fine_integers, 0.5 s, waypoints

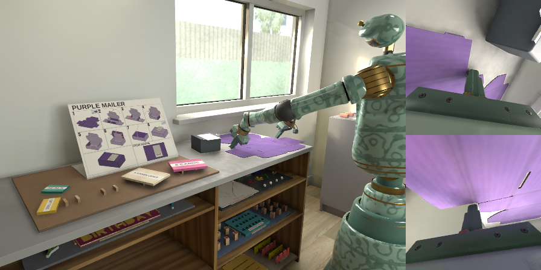R 657 -228 16, 57 -10 -82, 17 98 0, 0. L 725 168 15, 57 -10 -82, 80 -14 58, 0. Base. Camera -157 1382 440, 66 -72 -23, -74 -68 1
65700,-22812,1571,2189,25194,-712,0,72544,16847,1532,20055,16815,5339,0,0,0,0

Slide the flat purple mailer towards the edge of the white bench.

60483,-22041,1123,1777,25283,-567,0,66142,17733,1002,19912,17130,5348,23,36,-3,1
